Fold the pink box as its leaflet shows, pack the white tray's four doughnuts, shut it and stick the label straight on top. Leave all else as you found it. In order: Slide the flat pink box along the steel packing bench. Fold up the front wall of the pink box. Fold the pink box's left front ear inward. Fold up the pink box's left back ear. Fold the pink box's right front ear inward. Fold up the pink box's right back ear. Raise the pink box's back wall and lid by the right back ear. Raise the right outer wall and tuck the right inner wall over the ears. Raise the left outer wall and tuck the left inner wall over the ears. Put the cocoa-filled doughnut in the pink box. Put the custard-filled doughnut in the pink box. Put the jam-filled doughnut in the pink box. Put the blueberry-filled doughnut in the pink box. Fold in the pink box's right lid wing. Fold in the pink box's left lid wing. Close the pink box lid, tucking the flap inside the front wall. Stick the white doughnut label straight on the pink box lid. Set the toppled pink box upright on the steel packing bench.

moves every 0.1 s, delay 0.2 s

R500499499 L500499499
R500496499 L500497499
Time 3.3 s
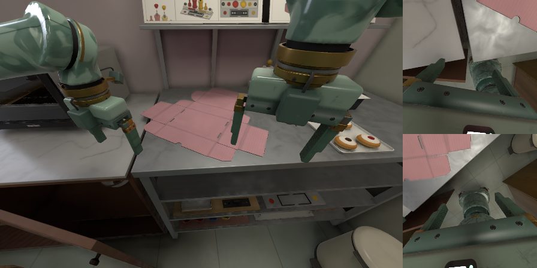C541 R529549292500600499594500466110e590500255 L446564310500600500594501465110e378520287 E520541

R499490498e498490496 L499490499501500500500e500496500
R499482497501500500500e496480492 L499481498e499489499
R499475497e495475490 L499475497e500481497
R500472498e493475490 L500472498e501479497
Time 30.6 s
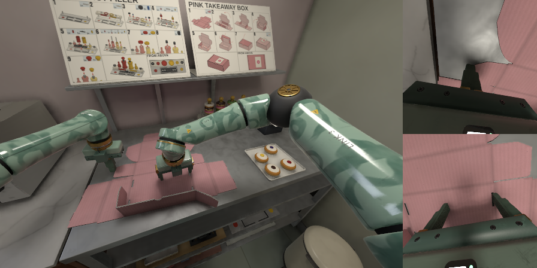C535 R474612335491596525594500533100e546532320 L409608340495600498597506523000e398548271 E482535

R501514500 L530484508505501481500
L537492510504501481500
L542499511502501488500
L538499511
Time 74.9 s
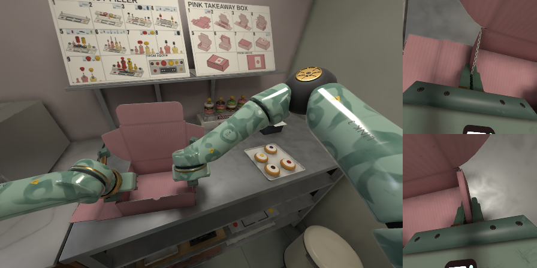C535 R490609332495587550599497516010e553524318 L435607321492584553599500515002e379549253 E482535

R502504502
R503508502501502497497
R503511502501502497504
R503514502
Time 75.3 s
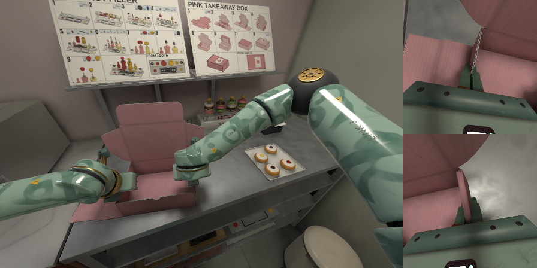C535 R490609332494587549599498516009e553524319 L435607322491584553599500515002e379550253 E482535

R503516502
R502517503
R502517503
hold
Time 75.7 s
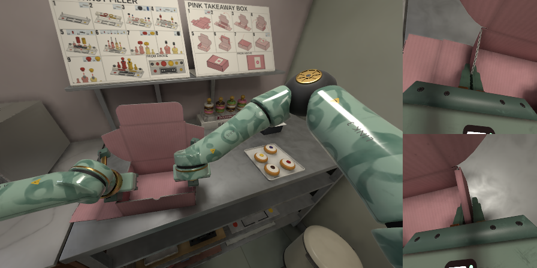C535 R490611332496588548599497515013e553525319 L435607322491584553599500515002e379550254 E482535

R502516504
hold
hold
R502516504
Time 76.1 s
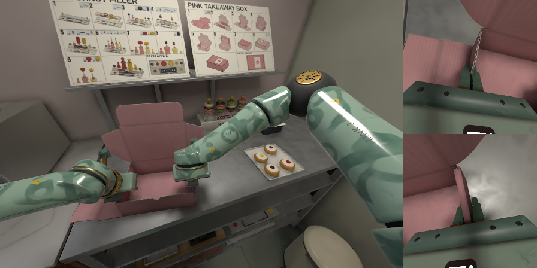C535 R490611332496588546599497515013e553525319 L435607322491584554599500515002e379550254 E482535

hold
R502517505
R502516505
hold
hold
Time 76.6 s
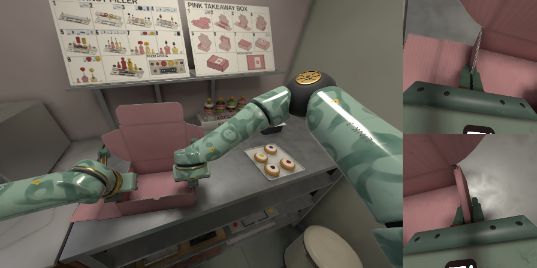C535 R490611332496589546599496515013e553525319 L435607322491584553599500515002e379550254 E482535

R500505504505501502500 L500506500
R499495504505501504500 L501502500
R499494504505500504500 L501501500
R500496503
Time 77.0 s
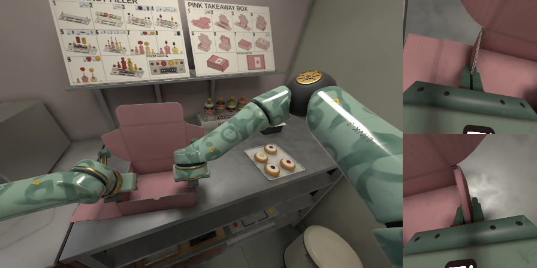C535 R490610331495589546599498514013e554524318 L435607321491584553599500515002e379549253 E482535

L500501499499500500500
R500499500
hold
R500500500500500500487
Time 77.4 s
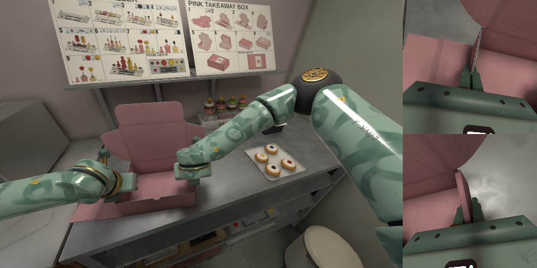C535 R490609332493587549599500515013e555524318 L435607321492585553599500515002e380549253 E482535

hold
hold
hold
R501501501 L501501499
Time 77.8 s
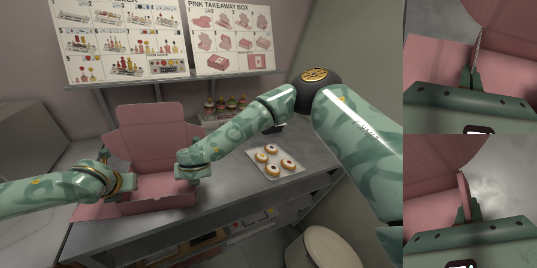C535 R490609332492587549599500515009e555524318 L435607321491585553599500515002e380549253 E482535

R505501506500496500500 L506501498499496500500
R509500512500492500500 L513501496499492500500
R511500514500491500500 L516501495499490500500
R510500513500492500500 L515501495500490500500
R506500508500495500500 L509501496
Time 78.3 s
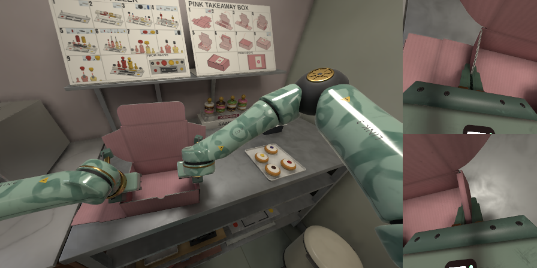C535 R492609335488587548597500524009e562524318 L439607320487585552597501524002e384548258 E482535

L503501498
R501500500500501500500
hold
hold
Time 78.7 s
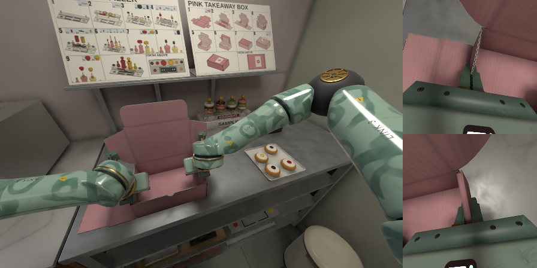C535 R495609338485587548595500531009e565524318 L442607319483584551595501530002e387548261 E482535

L500497499499500499528
L500492499
L501477497500500500500
L501464494500499499500
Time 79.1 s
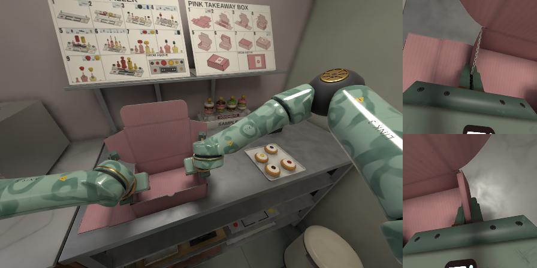C535 R495609338485587548595500530009e565524318 L442606319484585550595500530030e386547260 E482535

L497459492500497494500
L490463491500496489470
L476478491499494486500
L464492490499493484500
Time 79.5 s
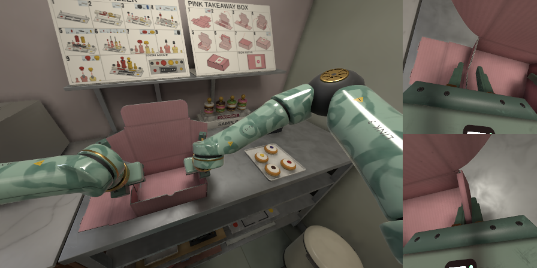C535 R495609338485587548595500530009e565524318 L440590316489586550594492534018e382538255 E482535

L459500490500493483500
L458501491500493483500
L458502491499493484500
L459502491499493484500
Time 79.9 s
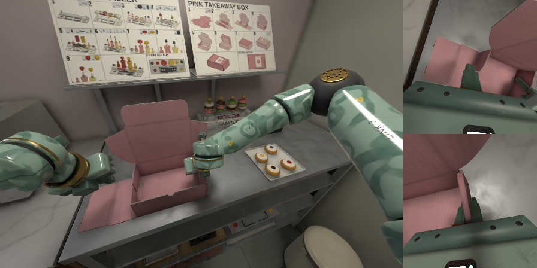C535 R495609338485587548595500530009e565524318 L426588312504587549586472543000e369543233 E482535

L458502490500493483500
R500500500500500501500 L459503491500493483500
R500500500499500504500 L462509493500492484500
R501500500498500508500 L469517495500493484500
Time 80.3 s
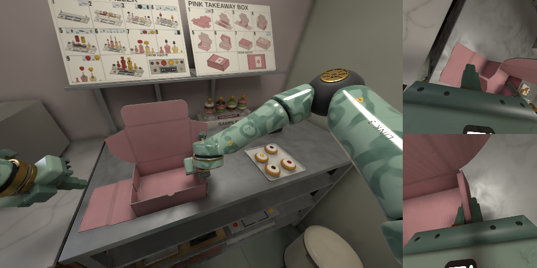C535 R495609338485587548595500530009e565524318 L407589308521584549571452551000e364546213 E482535

R502500501497500510500 L482528499499493484500
R502500501497500509500 L499535504500494485500
L518528509501498492500
L530514510502503500500
